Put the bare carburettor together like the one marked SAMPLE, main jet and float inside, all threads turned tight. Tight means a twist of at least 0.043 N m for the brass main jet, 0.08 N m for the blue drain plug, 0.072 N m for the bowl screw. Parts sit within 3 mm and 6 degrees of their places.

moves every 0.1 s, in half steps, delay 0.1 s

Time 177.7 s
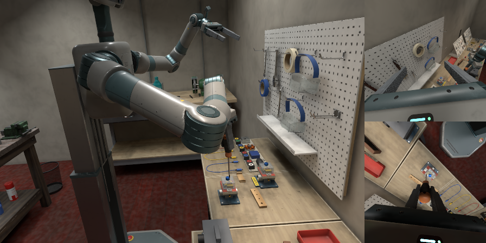C518 R540612479517598512435502576033e510555389 L568508587563546438430500429128e478538663

R495494520500412500500
R494494522500412500500e511476502
R497494521500412500500
R498494520500412500500
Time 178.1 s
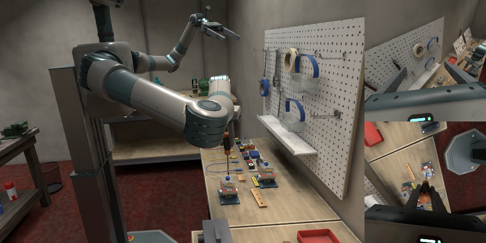C518 R540612482508598518406502534033e511552389 L568507587563546438430500429128e478538663

R498496520500412500500
R495498517500412500500
R495498517500412500500
R497496516501412499500
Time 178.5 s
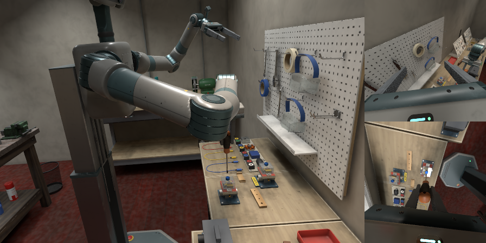C518 R540611485499598520401501490033e514550391 L568508587563546438430500429128e478538663

R497498516501412499500
R498500514500412500500
R498500514500412500500
R499500516500412500500
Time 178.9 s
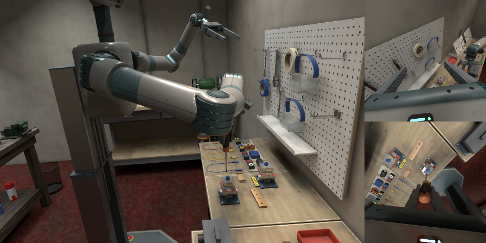C518 R540612488490598517419501442033e517548396 L568507587563546438430500429128e478538663

R498500514501412499500e528488547
R498504514501412499500e528488550
R499506510500414497500
R501512511500416497500
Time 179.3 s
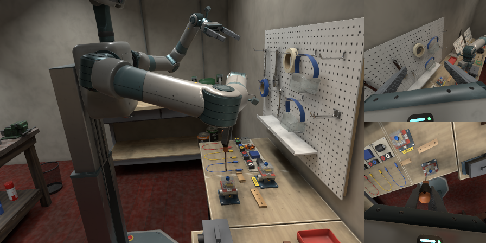C518 R540612491482598509464502407033e523546405 L568507587563546438430500429128e478537664

R499518510500422500500
R500528508500436500500
R500534506500454500500
R499534501501472499500
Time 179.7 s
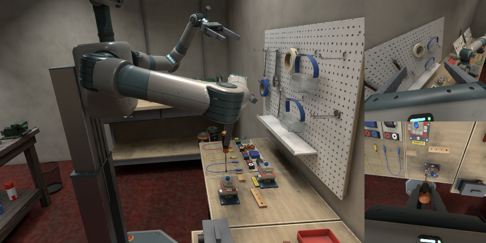C518 R540616493480598501500501400033e525547411 L568507587563546438430500429128e478537664

R497528500
hold
R497506497
hold
